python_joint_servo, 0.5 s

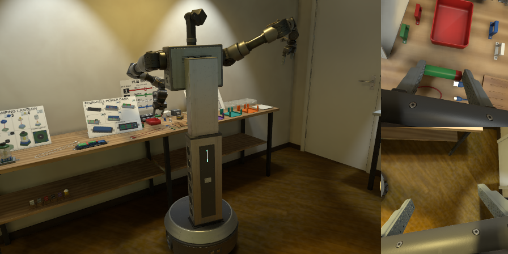R joints 56 139 -60 89 -69 33 -146, 104 -778 511, 41 -14 -90, 37 -88 30, 110. L joints 80 16 -120 107 -70 -47 16, 507 172 115, 48 12 -87, 20 -98 -2, 64. Torso joints 877. Base. Camera -1634 553 623, 92 -28 -28, -31 -95 -4
right.servo_j([0.981, 2.418, -1.039, 1.557, -1.205, 0.575, -2.548])
right.gripper.move(0.110)
left.servo_j([1.403, 0.279, -2.093, 1.873, -1.228, -0.818, 0.275])
left.gripper.move(0.064)
torso.move(0.877)
base.move(0.000, 0.000, 0.000)

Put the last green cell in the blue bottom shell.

right.servo_j([0.982, 2.418, -1.040, 1.557, -1.204, 0.573, -2.548])
left.servo_j([1.414, 0.633, -2.164, 2.060, -1.043, -0.929, 0.006])
left.gripper.move(0.054)
